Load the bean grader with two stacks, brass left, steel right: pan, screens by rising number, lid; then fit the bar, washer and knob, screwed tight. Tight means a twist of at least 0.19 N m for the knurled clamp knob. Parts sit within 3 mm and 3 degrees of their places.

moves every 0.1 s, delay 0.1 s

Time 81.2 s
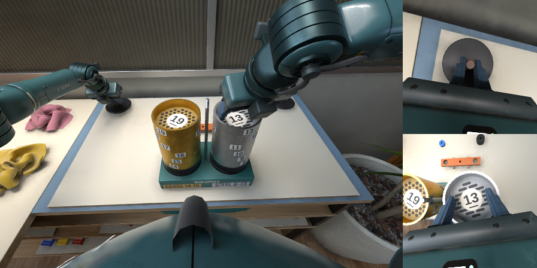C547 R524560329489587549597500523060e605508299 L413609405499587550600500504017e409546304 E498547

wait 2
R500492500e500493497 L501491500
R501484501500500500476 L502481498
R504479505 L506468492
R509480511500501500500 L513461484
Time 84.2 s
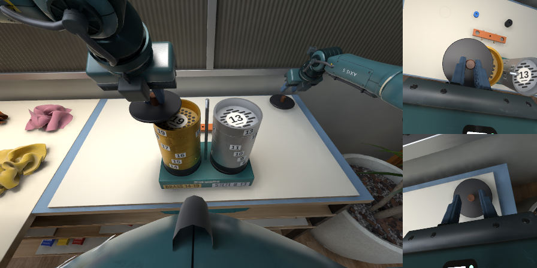C547 R596599411498583555600500503036e602540306 L480548327499587550600499504017e406502294 E498547

R499500501
hold
R500501500 L501500500
R499507500 L510502501
R499515500 L520504501
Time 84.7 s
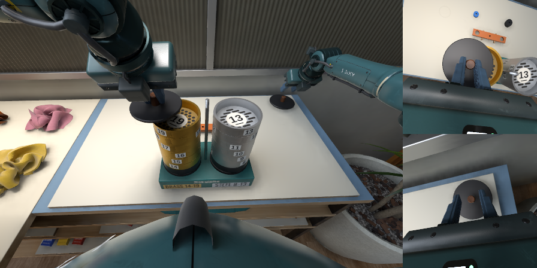C547 R596599411498583556600500503036e601541307 L481549327499587550600499504017e407501295 E498547

R500520500 L523507501500500501500
R500521500 L519509500
R499517500 L510510500
R499512500500500499473 L503509500
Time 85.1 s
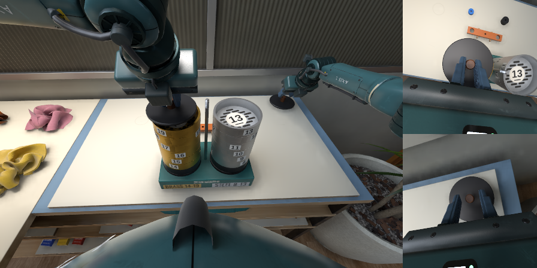C547 R595607411498583556600500503036e599545307 L489552328498587550600500504017e415501299 E498547

R500506500 L500506499
L500504499500500500519
L500501500
hold
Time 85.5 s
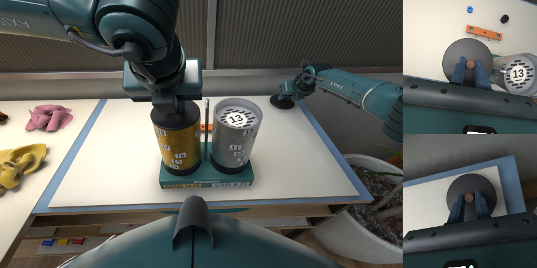C547 R595610411499583556600499503018e599546307 L490554328498587550600500504028e416502300 E498547

hold
L500500500
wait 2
R500491500 L500492500e499494496
R499481498 L500484501500500500508e498491494
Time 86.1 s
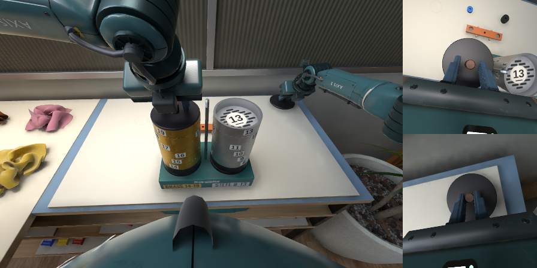C547 R595610411499583556600499503017e599545307 L490554328498587550600500504036e416501299 E498547

R494468491 L497480505e496493494
R488460483 L494483512e494497496
R482459475 L487493524e489505497
R477462469e525472480 L481504535501500500500e484512498
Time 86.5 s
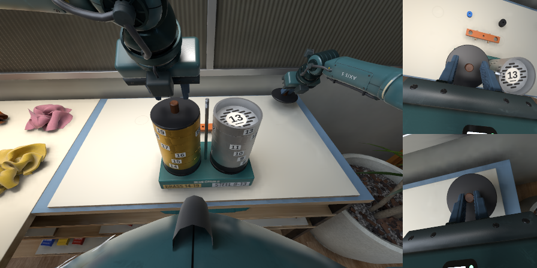C547 R592595406499583556600499503017e609535302 L488546332499587550600500504044e413500297 E498547

R475465466 L475515539
R474465465 L473522538501501500500
R473467464 L471528533
R472467464 L471532529502500500500
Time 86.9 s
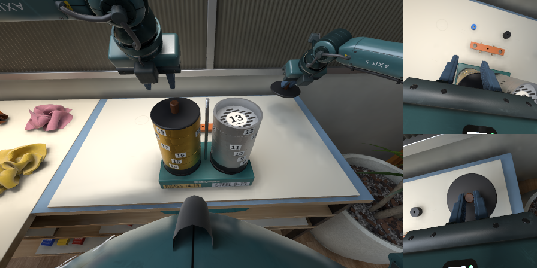C547 R581580392499583556600499503017e617526293 L477554348499586550600500503044e405509297 E498547

R471467465500500500500 L471535526
R471468465 L471537524
R471469464 L471538524e484520494
R471470463 L472537524501500499500e488518495
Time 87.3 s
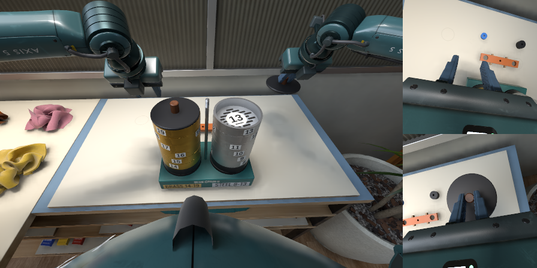C547 R569566376499583556600499503017e620520289 L464570359498586551600500503044e398519295 E498547

R471471462 L473536524
R470474461 L476534522501500500500
R469477461e494482500 L481526516
R469480459e492481501 L487517511
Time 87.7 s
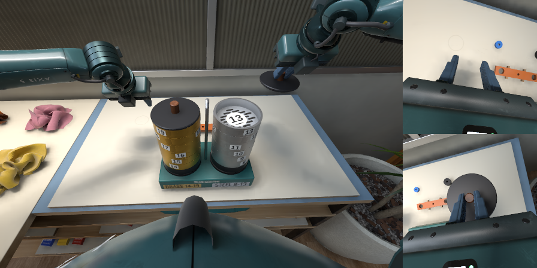C547 R556554360499583556600499503017e619514288 L452585369499585552600500503044e395526294 E498547

R468484456e490482503 L494508506
R469489456
R470495457
R472501459
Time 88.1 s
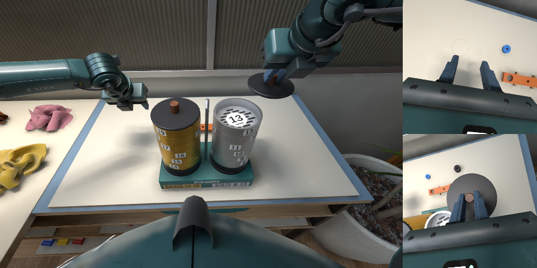C547 R542548341499583556600500503017e614507290 L450589371499585553600500503044e395527294 E498547

R478505467
R485505478
R492503489
R497501497500500500500
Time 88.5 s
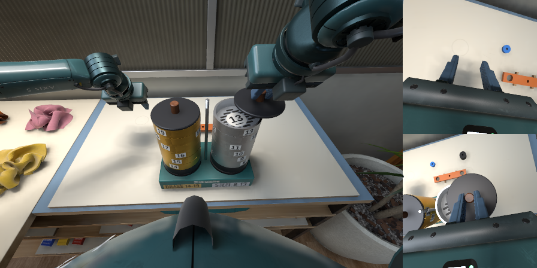C547 R534549329499583556600500503017e609504293 L450588371499585553600500503044e395527294 E498547

hold
hold
R489500499e489493505
R479502499e479490511
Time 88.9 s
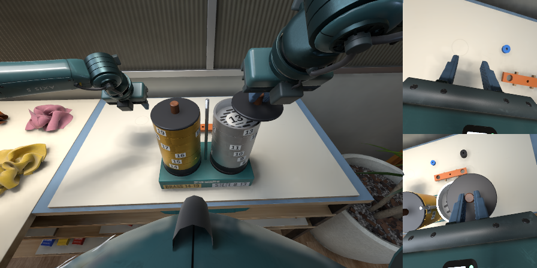C547 R532550329499583556600500503017e607503294 L450588371498585553600500503044e394527294 E498547

R477505499 L499500500
R482507500
R490508500
R496508500
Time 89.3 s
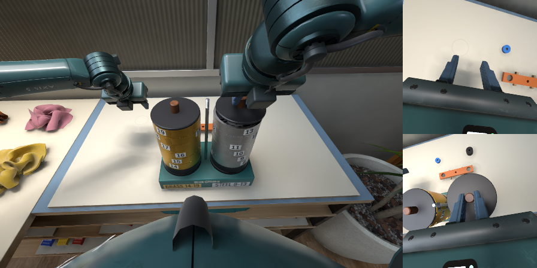C547 R524552328499583556600499503017e600501298 L450588371499585553600500503044e395527294 E498547

R499506500
R500504500500500500519
hold
hold
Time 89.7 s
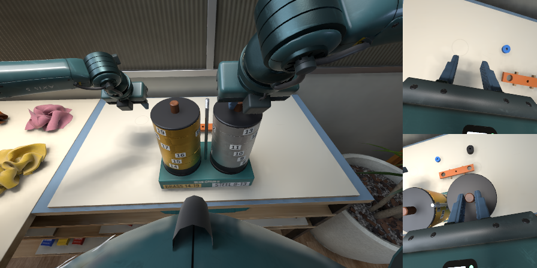C547 R524554328499583556600499503029e599502299 L450588371499585553600500503044e395527294 E498547

hold
hold
hold
R500492500 L508503505500506500500
R500484500500499500514 L518507512500512500500
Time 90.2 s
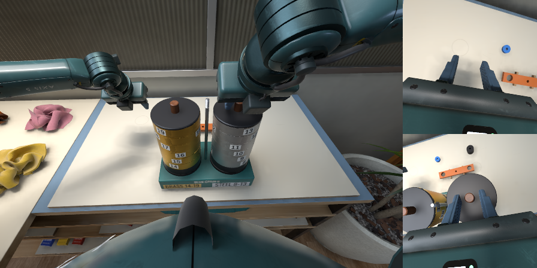C547 R524554328499583556600499503036e600501299 L450588371499585553600500502044e395528295 E498547

R498482504500497500500 L528511518500519500500
R496485511499493500500 L535514522499525500500
R490495523498487500500 L539515525499529500500
R485506533498482500500 L539515525499531500500
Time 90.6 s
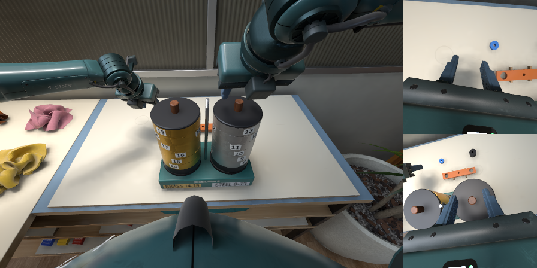C547 R522547332494583555599500511050e601502298 L463594380515586549596500471044e404532302 E498547

R482515538498477500500e501518509 L538515524500530501500
R480521539498473499500 L536514522500527501500
R480525537498471499500 L529511517500521500500
R480528534498470499500 L520508513500514500500
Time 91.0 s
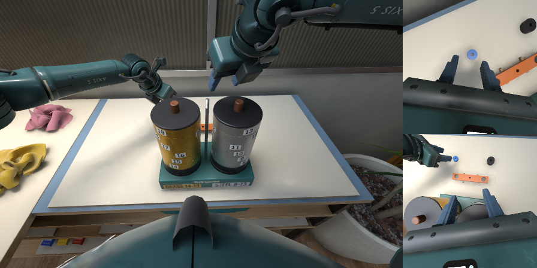C547 R515554348477585547589499545050e600511304 L479600390533587537575500434044e419540309 E498547

R481530530498470499500 L510504507
R483533527498470499500 L503501502500502500500
R486536522499470499500
R489540519499470498500
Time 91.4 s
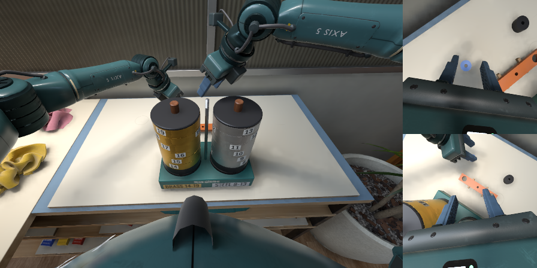C547 R507568361461587529561500579050e594523310 L483601392537587534569499427044e423542311 E498547

R493543515499470498500
R496544510500471498500
R499544506500473498500
R500541504500476498500
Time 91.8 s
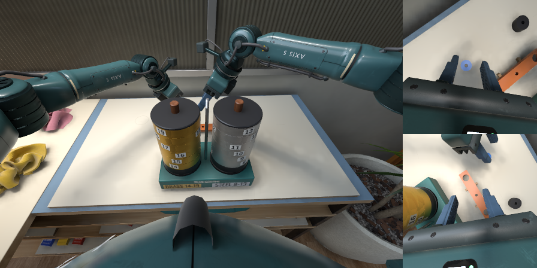C547 R505587366455589509521501598050e586537314 L483601392537587534569499427044e423542311 E498547

R501532503500482498500
R501521501501488499500
R501510500501494500500
hold
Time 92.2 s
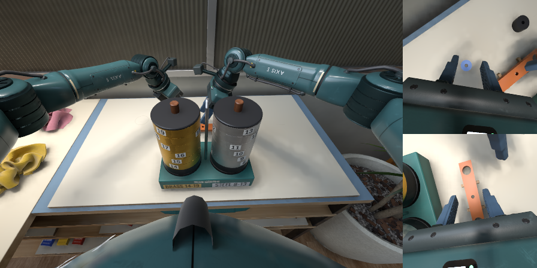C547 R505599367456590498497500600050e582543315 L483601392537587534569499427044e423542311 E498547

hold
R500500500
R500501500 L500501500
R500508501 L499507500
R500515502500501499500 L498514500
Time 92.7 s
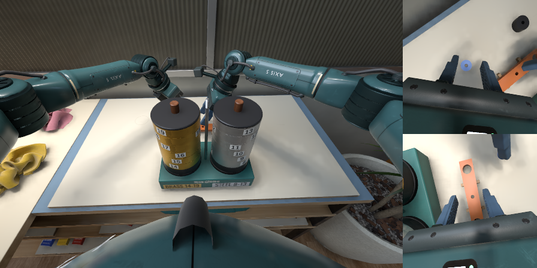C547 R505600367456590499497500600050e582543315 L483602392537587534569499427044e423543311 E498547

R499520502 L498519501501499500500
R499521501 L499520501
R500517501 L500517500
R501512501 L500512500
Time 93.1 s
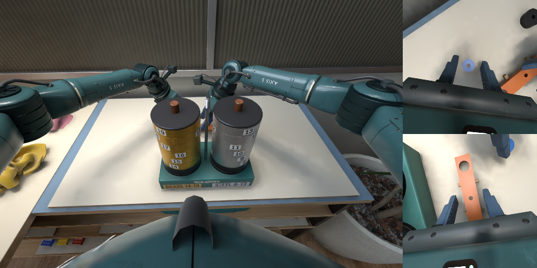C547 R505608368457590499498500600050e580547315 L482610392536586535569500428044e424547310 E498547

R500506500 L500506500
hold
hold
R500500500500501500473 L500500500500500500477
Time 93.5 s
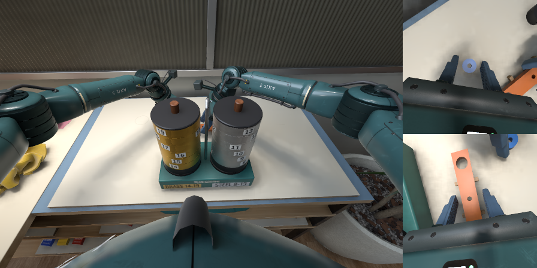C547 R505610368457590499498500600050e580548315 L482612392536586535569500428044e424548310 E498547

hold
hold
R500500500
hold
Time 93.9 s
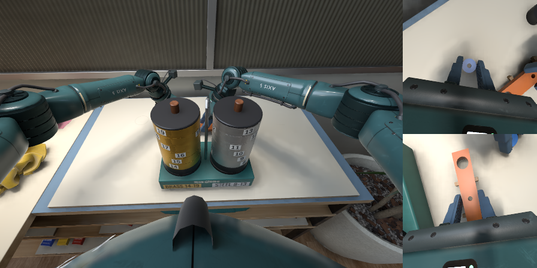C547 R505610368457590499499500600032e580548315 L482612392536586535569500428028e424548310 E498547

hold
L500500500500500500493
L500500500500500500504
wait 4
R501493500
R503484499
R514476497
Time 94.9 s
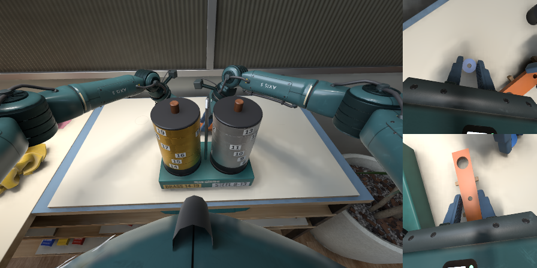C547 R506607368457590499499500600032e581546315 L482612392536586535569500428027e424548310 E498547

R526472494500499500500
R531466492
R529460491e529476490
R519453492e519474493
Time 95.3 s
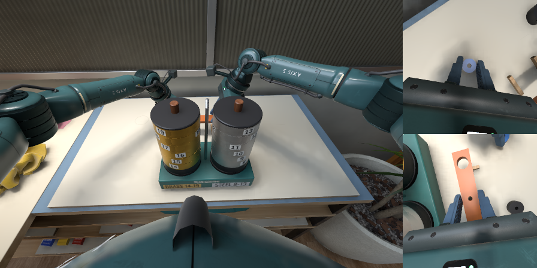C547 R517592365457590499498500600032e593538311 L482612392536586535569500428027e424547310 E498547

R508449493
R498448492
R494450489
R492451484
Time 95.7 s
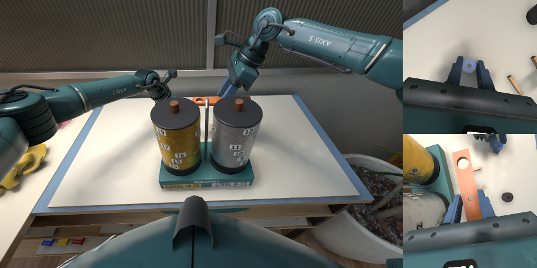C547 R518571361457590499498500600032e596529310 L482612392536586535569500428027e424548310 E498547

R491453479500499500500
R491458472
R493463465
R494470461
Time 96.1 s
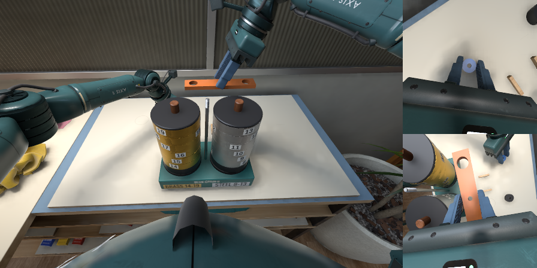C547 R515552349457590499497500600032e598520307 L482612392536586535569500428027e424548310 E498547

R495476461e510484490
R496484468
R497490478
R498496490
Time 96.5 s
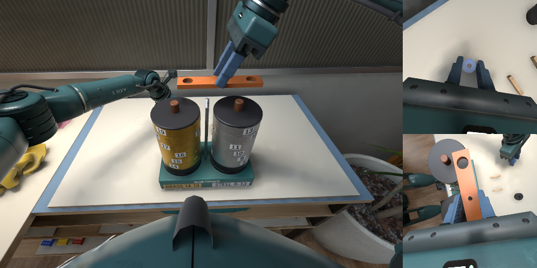C547 R513544336457590499497500600032e601515304 L482612392536586535569500428027e424548310 E498547

R499499497
hold
hold
R496500496
R492500491
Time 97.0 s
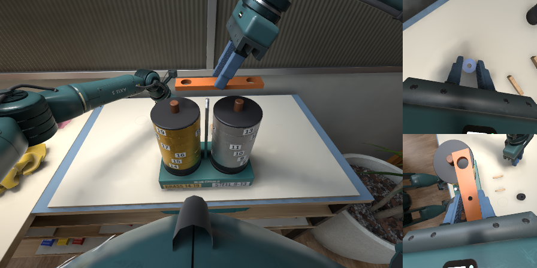C547 R512544334456590498497500600032e601515304 L482612392536586535569500428027e424548310 E498547

R489501486
R487502484
R489503487500501500500
R493504492
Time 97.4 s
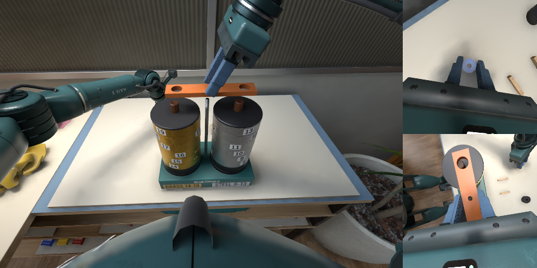C547 R507545328457590499498500600032e599514305 L482612392536586535569500428027e424548310 E498547

R498506496
R500506499
R500507500
R500509500
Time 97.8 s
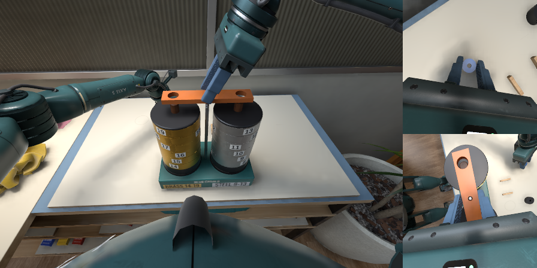C547 R506548327457590499498500600032e599515305 L482612392536586535569500428027e424548310 E498547

R500510500
R500510500
R500510500
R500510500
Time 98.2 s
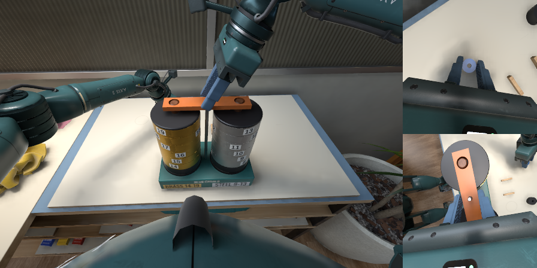C547 R506552327457590499498500600032e600517305 L482612392536586535569500428027e424548310 E498547

R500507500
R500508500500500499518
hold
hold
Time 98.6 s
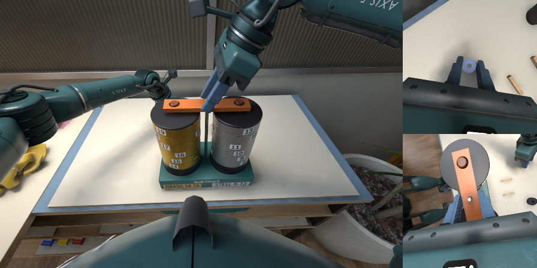C547 R506554327457590499498500600041e600518305 L482612392536586535569500428027e424548310 E498547

hold
hold
hold
R500491500
R500482501
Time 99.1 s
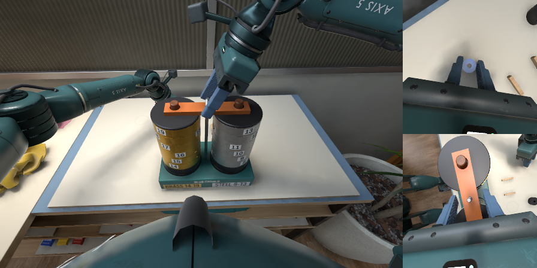C547 R506554327457590499498500600050e600517305 L482612392536586535569500428027e424548310 E498547

R501476504500502500503
R504474508500505500500
R510482521500510501500
R516494534500514501500e506496495 L500499500
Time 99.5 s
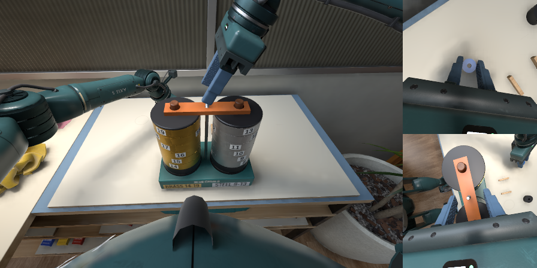C547 R507544330457590502503500600053e600513304 L482612392536586535569500428027e424548310 E498547

R519510542500518501500 L500492500
R518520544500520501500 L500483499500499500500
R515528542500521502500 L503472493500496500500
R512533539501522502500 L506464487499493500500
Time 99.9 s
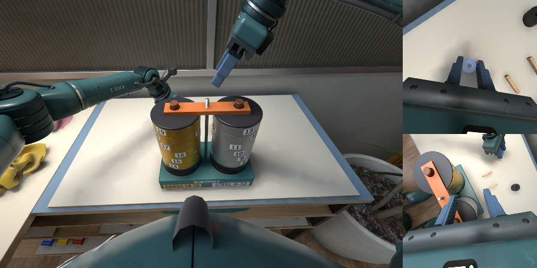C547 R515549348457589513530501595053e602516304 L482607392536586536570500429027e422543310 E498547

R509536535501522501500 L510459479499492500500e486467497
R507537533501522501500 L513459474500491500500
R506538531501522501500 L514462471500490500500
R506539531502522501500 L515463469499489500500
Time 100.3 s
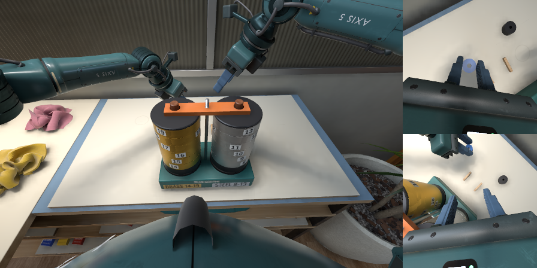C547 R519565363463589527560501580053e601522306 L487589383531586540579500439027e416529308 E498547

R507539531502522501500 L516462469499489500500
R508538531501522501500 L516462469499489500500
R509538533501522501500e484511510 L515463469499489500500
R509539534502522501500 L515463468500489500500
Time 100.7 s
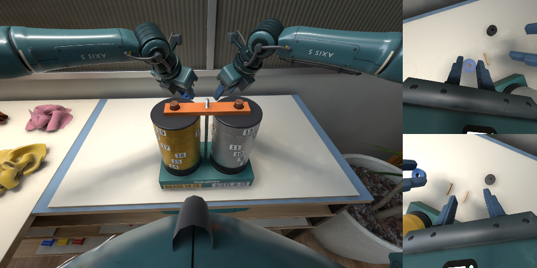C547 R523582377473588539583500556053e596528310 L494573369524586545588500453027e416517306 E498547

R509538533502521501500 L515464466500489501500e511469495
R508536530501519501500 L515466464499489501500e513469494
R506528523501514500500 L516469463499489500500
R503519515501509500500 L515472462500490500500
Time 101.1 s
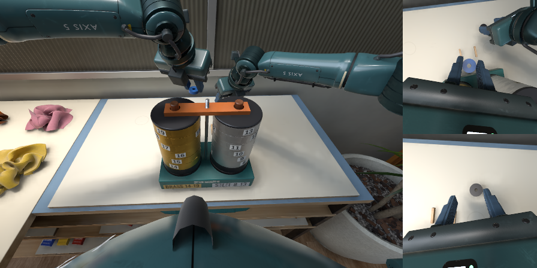C547 R527598390485587547596501529053e587535314 L500557354516586548595500469027e421504304 E498547

R501508508501504500500 L514474461500491500500
R500502502 L513476463499492500500
L510482472499493500500
L507488482500496500500
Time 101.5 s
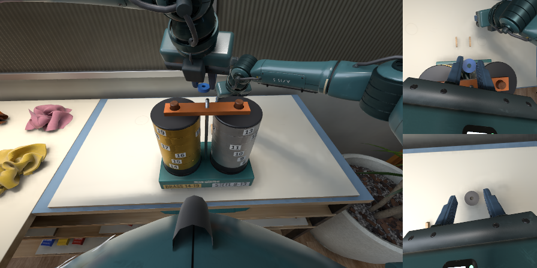C547 R528602393488587548597500524053e586536314 L507546338510586549598500481027e427495301 E498547

L503494491500498500500
hold
hold
hold
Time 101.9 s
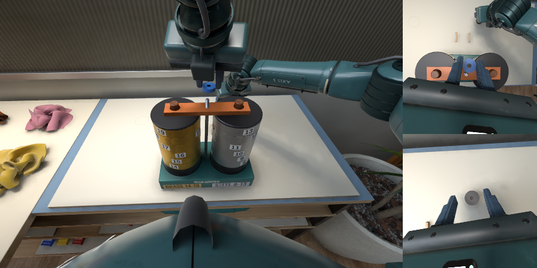C547 R528602393488587548597500524053e586536314 L508544334508586550599500484027e429494300 E498547

R500508500 L499501494
R501516500500501500500 L498502488
R501521499 L498504488
R500520500 L499506490
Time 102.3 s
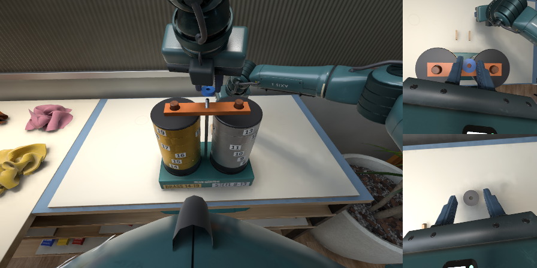C547 R528607393488587548597500524053e585539314 L507545330508586550599500484027e428494300 E498547

R500518500 L499506495
R500512500500500500475 L500506498e500499499
R500506500 L500507500
R500502500 L500509500
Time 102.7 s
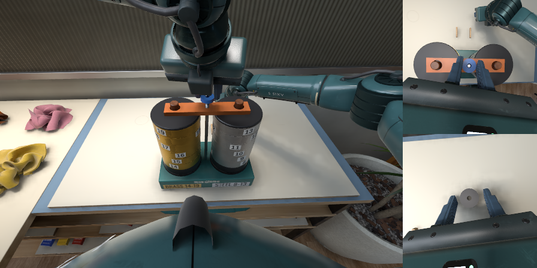C547 R528613393488587548597500524044e584542314 L507547329508586550599500484027e428493300 E498547

L500510500
L500510499
L500507500
L500503500500500500517
